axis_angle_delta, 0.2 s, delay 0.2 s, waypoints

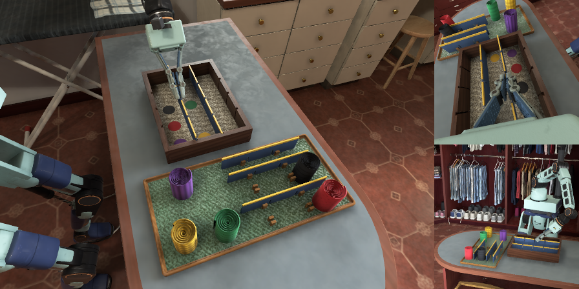R 521 157 80, 11 -68 -72, -99 -15 0, 2. Base. Camera 507 -398 567, 14 58 -80, 98 -19 3

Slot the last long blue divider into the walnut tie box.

position: 0.0 0.0 -1.0; rotation: -0.39 -0.05 0.92 0.7; gripper: 0.0
base: -0.1 0.0 0.0
